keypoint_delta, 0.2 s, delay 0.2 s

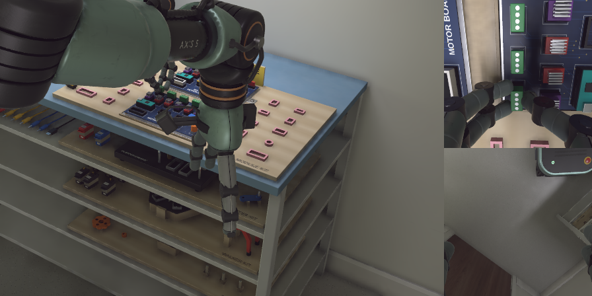R 24 515 668, 0 100 0, -27 0 96, 126, tips 0 -75 146, 12 74 147, -12 74 147. L -115 752 1411, 2 100 2, -53 3 -85, 6, tips 0 11 145, 12 -13 146, -12 -12 147. Base. Camera 1584, 4 55 83, 100 -6 0

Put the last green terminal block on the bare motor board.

R500500500500500500500500500 L499504500503500505496501495t500484492i500514494m500514494 B500500500
